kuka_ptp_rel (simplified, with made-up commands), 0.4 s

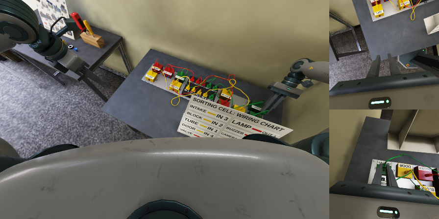R joints 78 77 -110 75 -68 93 -158, 342 -620 910, -54 31 -79, 50 87 0, 13. L joints 83 65 -71 139 -89 91 35, 445 274 1126, 16 -12 -98, -62 -78 0, 28. Torso joints 814. Base. Head -3 66. Camera 114 -4 1515, 41 -2 -91, -5 -100 0

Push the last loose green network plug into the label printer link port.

R: PTP_REL {A1 -2.61, A2 -2.08, A3 -0.28, A4 -2.77, A5 1.58, A6 -1.69, A7 -1.33}
R: GRIP(0.0)
